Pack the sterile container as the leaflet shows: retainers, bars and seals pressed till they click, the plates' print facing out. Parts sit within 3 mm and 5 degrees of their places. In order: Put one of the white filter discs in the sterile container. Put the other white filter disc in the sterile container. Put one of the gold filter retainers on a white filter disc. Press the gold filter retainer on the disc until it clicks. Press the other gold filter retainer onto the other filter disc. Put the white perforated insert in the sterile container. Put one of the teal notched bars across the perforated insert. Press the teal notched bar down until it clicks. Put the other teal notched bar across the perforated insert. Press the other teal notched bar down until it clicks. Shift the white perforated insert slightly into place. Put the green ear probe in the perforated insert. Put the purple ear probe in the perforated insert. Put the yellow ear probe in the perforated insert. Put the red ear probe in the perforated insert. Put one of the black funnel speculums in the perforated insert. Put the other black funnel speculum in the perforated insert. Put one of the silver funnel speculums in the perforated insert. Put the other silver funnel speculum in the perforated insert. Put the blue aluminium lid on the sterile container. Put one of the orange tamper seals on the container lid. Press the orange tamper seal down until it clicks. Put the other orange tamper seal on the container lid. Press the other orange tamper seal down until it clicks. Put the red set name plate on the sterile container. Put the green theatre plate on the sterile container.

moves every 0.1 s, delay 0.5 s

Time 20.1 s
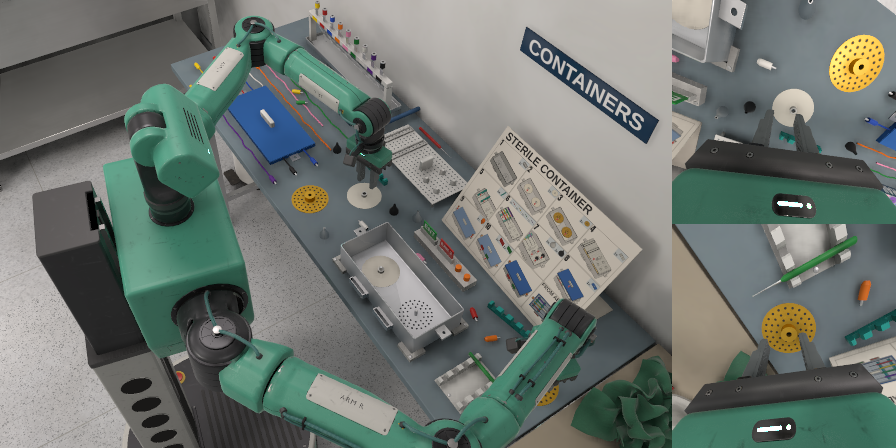C551 R605810395500600500473500596044e539746330 L518802527500600500427500569030e447735584

hold
hold
L499506499
L499513499
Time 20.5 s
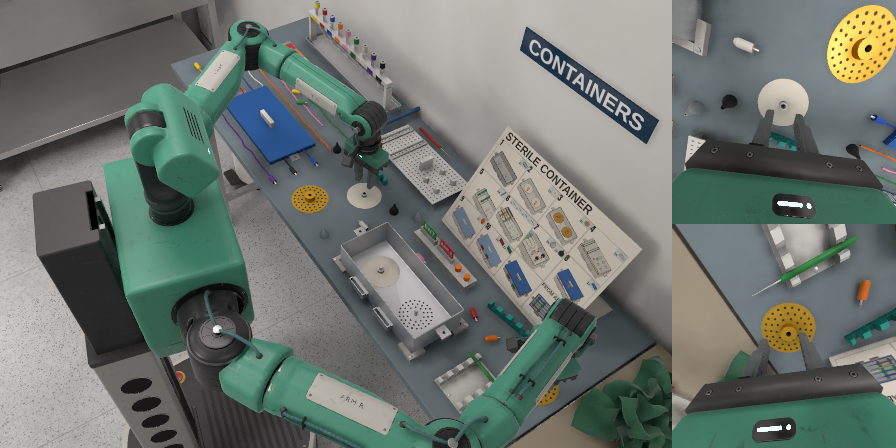C551 R605810395500600500473500596044e539745330 L518811533500600500427500569030e442740586

L499517499
L500517499
L499516500
L499513500
L499508500
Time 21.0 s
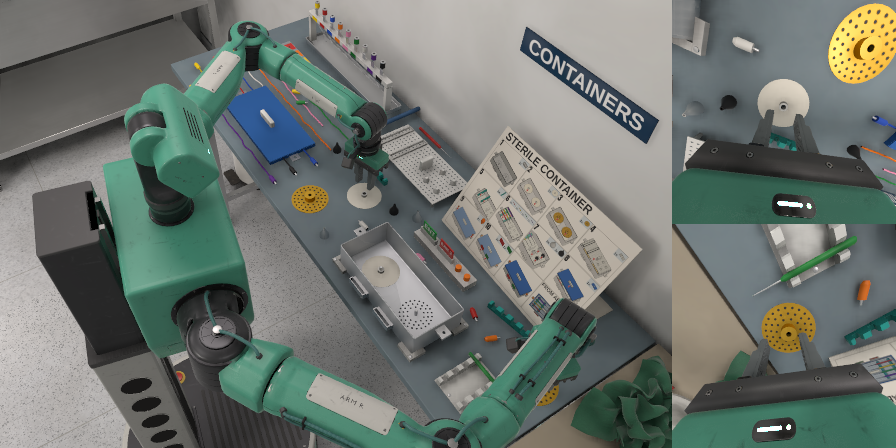C551 R605810395500600500473500596044e539745330 L518812533500600500427500569030e442740586

L499505500
hold
hold
L499499499500500500470
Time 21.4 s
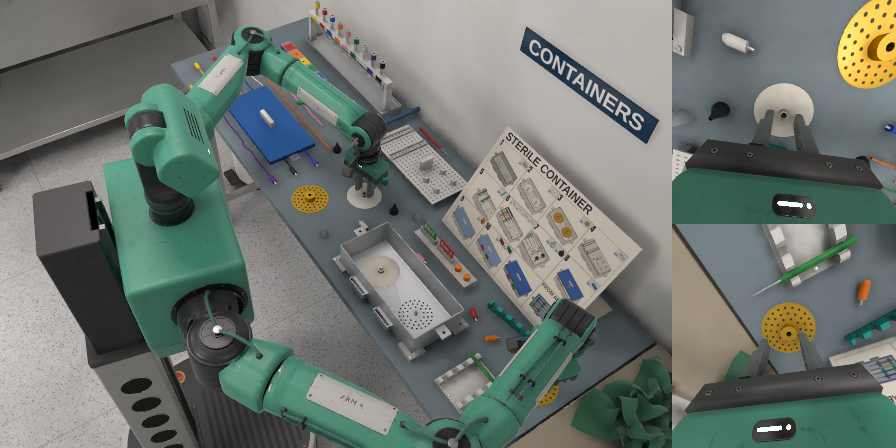C551 R605810395500600500473500596044e539745330 L518820533500600500427500569030e443743586

hold
hold
hold
L499498500
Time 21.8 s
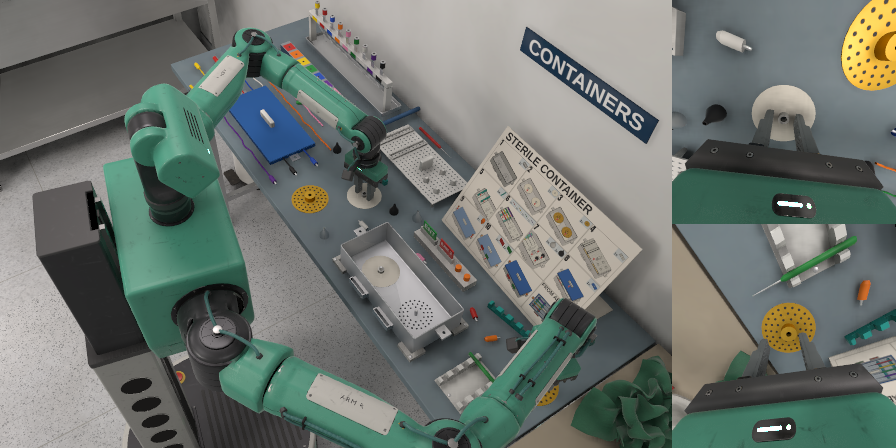C551 R605810395500600500473500596044e539745330 L518822533500600500427500569030e443745586

L499494500
L499488499e501493500
L500476496e502488499
L502465490e505485498
L506462478e516484493
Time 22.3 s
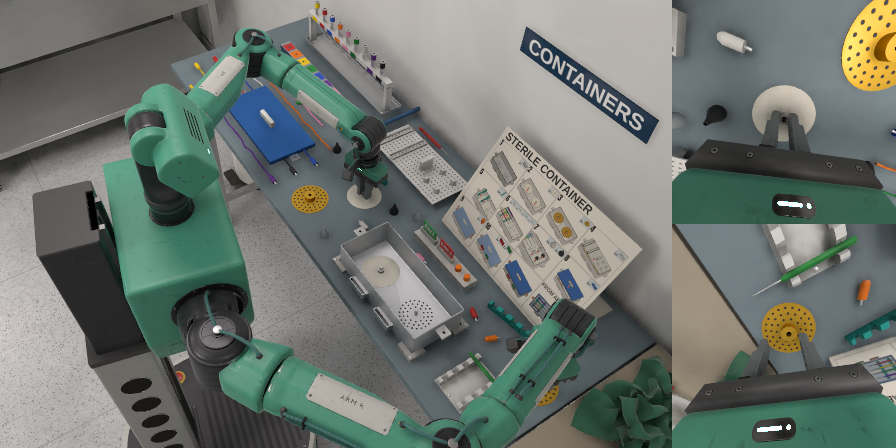C551 R605810395500600500473500596044e539745330 L518822533500600500427500569014e444745586

L509465466
L512474456
L513484452
L514490450
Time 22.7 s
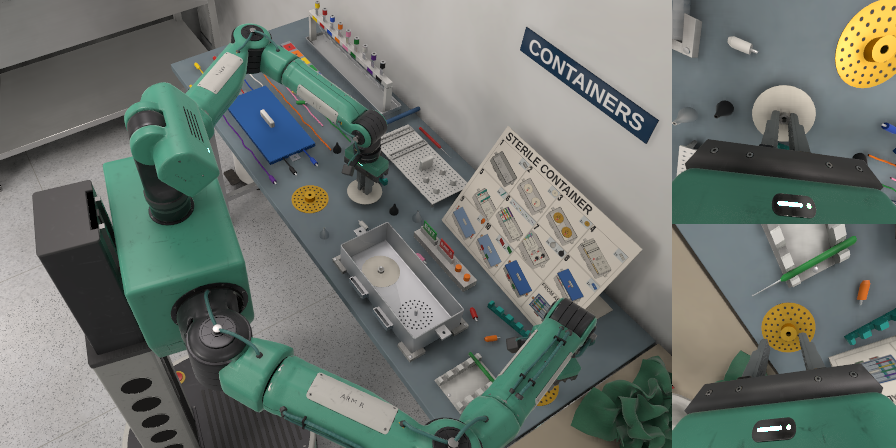C551 R605810395500600500473500596044e539745330 L518815532500600500427500569014e443742586

L515494449
L514497449e541497470
L514498449e540497467
L514499449e537500467
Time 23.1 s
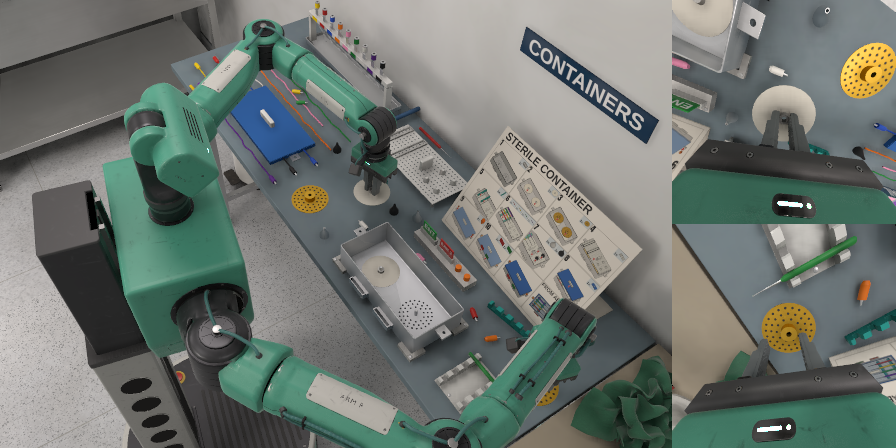C551 R605810395500600500473500596044e539745330 L522802517500600501427499569014e453735581

L514499449e535501465
L514499449e533501463
L514499449e532503460
L514499449e530503458
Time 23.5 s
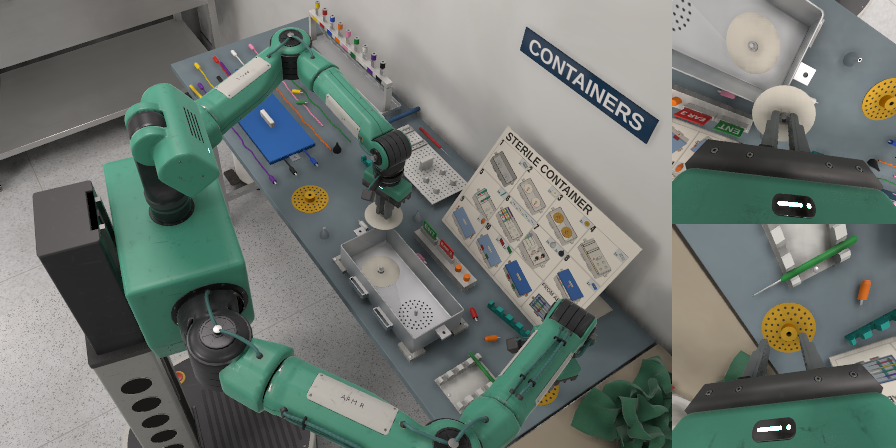C551 R605810395500600500473500596044e539745330 L529800495499600501427499569014e470734570

L514500450e527503457
L514501450e524502456
L513502451
L511503459
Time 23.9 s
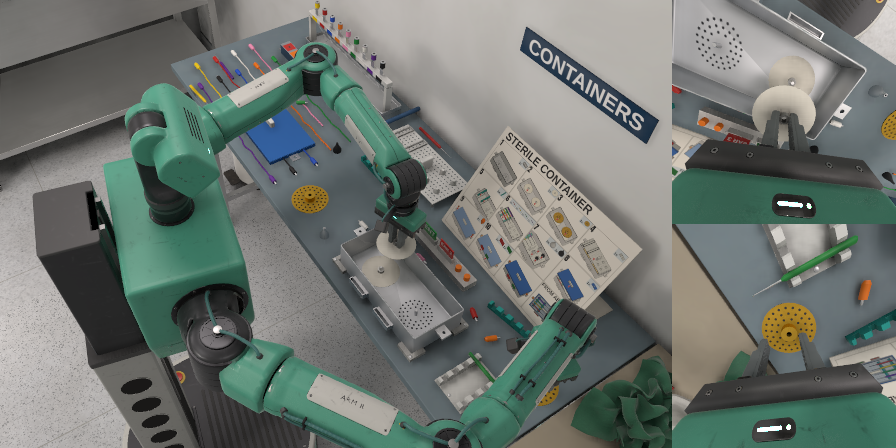C551 R605810395500600500473500596044e539745330 L535800472499600500427499569014e486733554

L508505469
L504503484
hold
hold
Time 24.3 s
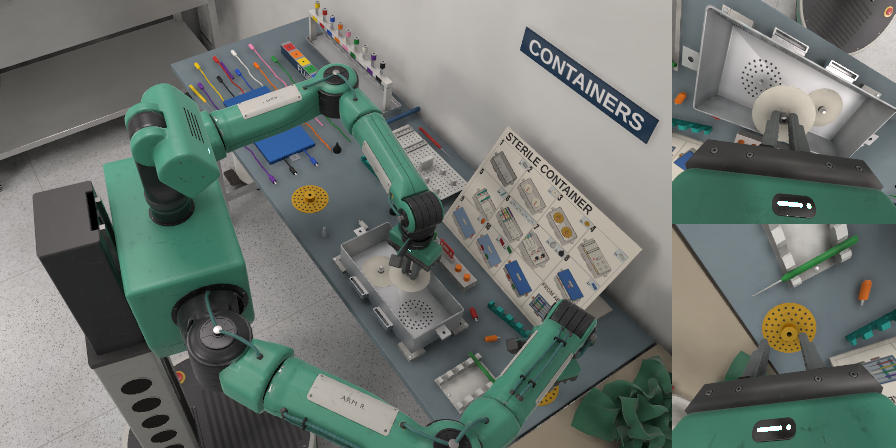C551 R605810395500600500473500596044e539745330 L542800450499600501427499569014e497734535

hold
L499506501
L500514501
L500521501
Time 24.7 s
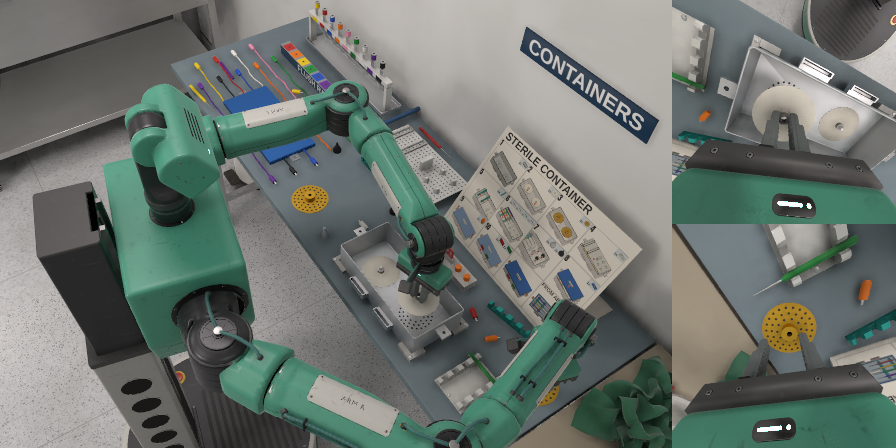C551 R605810395500600500473500596044e539745330 L545802439500600501427499569014e503735522

L499524501
L499524501
L499523501
L499519501
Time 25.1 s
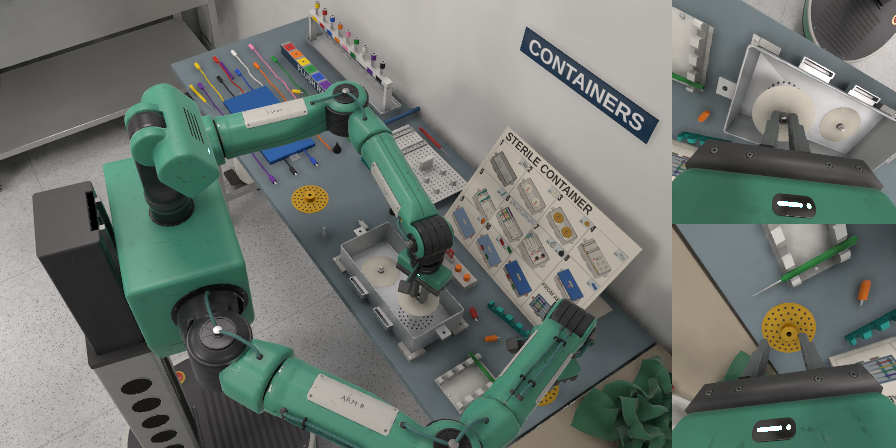C551 R605810395500600500473500596044e539745330 L545803439500600500427500569014e503736522

L499515500
L499509500
L498505501
hold
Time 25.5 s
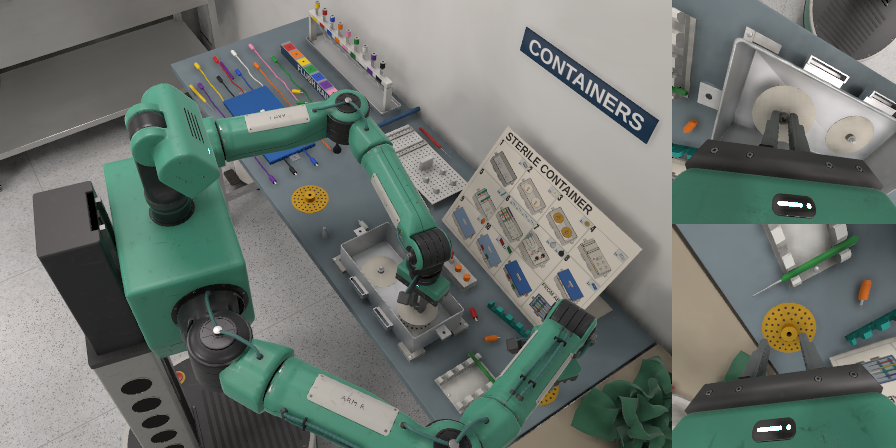C551 R605810395500600500473500596044e539745330 L545813439500600500427500569014e503742521

hold
hold
L499499500500500500512
hold
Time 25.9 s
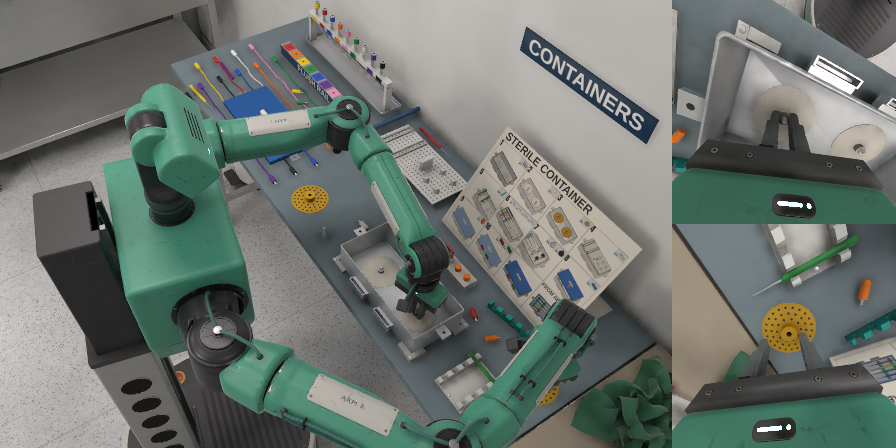C551 R605810395500600500473500596044e539745330 L545820439500600500427500569014e503746521

hold
hold
L499496501
L499491501
L497480503
